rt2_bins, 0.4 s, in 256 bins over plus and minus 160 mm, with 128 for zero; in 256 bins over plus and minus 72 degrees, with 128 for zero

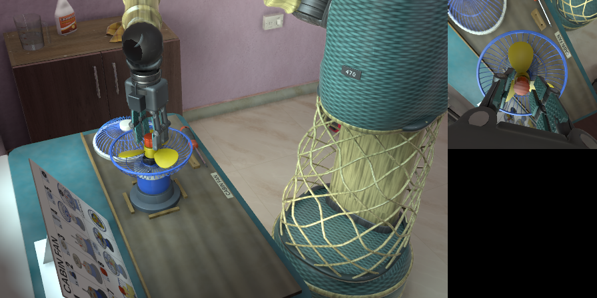R 778 -196 202, -1 -1 -100, -24 97 0, 41. Camera 1384 551 864, -61 -53 -59, -66 75 2

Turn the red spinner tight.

0 128 128 128 128 128 143 205
